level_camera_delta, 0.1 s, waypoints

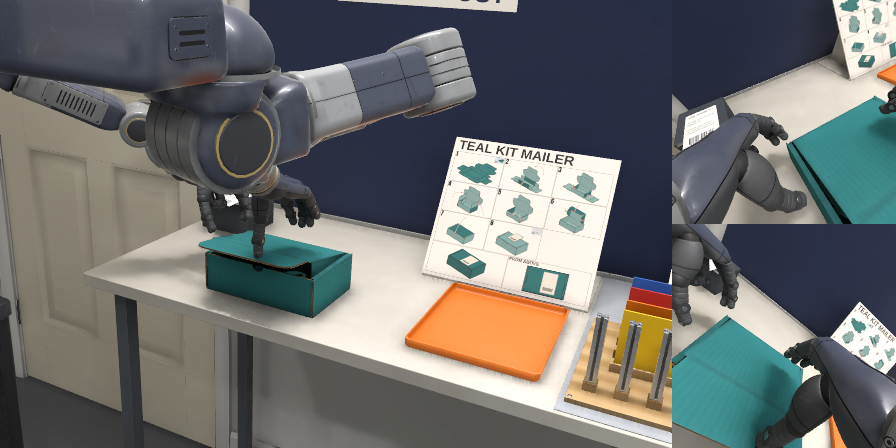R -77 417 1111, 8 98 16, 46 -18 87, 96, tips 16 -14 122, 21 105 124, 4 105 125, -12 106 121, -28 104 103. L -181 444 1251, 36 90 -26, -60 0 -80, 73, tips 15 -3 125, 24 -91 125, 6 -91 125, -10 -40 66, -22 -39 59. Base. Camera 1344, 2 33 94, 100 -5 0

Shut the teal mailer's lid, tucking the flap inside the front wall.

R498512498501500500499t501507502i500501500m500501500r500500500l500500500 L504500519509534506499t500500500i500500500m500500500r500500501l500500500 B500500500
